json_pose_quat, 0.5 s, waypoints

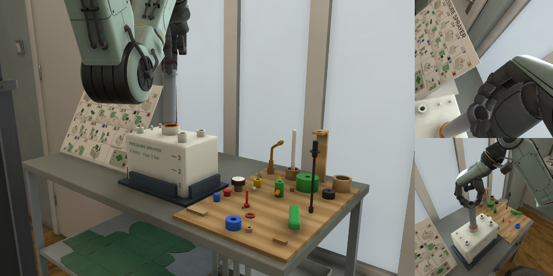R 124 516 336, 0 1 -100, -13 99 1, 25, tips 19 33 149, 31 77 150, 7 79 150, -13 51 68. Base. Camera 301 -458 385, -7 97 -24, 100 7 -1
{"arm": {"position": [0.124, 0.516, 0.336], "rotation": [0.001, -0.066, 0.998, 0.005], "gripper": 0.025, "thumb": [0.019, 0.033, 0.149], "index": [0.031, 0.077, 0.150], "middle": [0.007, 0.079, 0.150], "ring": [-0.013, 0.051, 0.068]}, "base": [0.000, 0.000, 0.000]}

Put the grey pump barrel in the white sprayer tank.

{"arm": {"position": [0.124, 0.516, 0.320], "rotation": [-0.002, -0.066, 0.998, 0.004], "gripper": 0.011, "thumb": [0.020, 0.047, 0.145], "index": [0.030, 0.069, 0.148], "middle": [0.007, 0.074, 0.148]}}
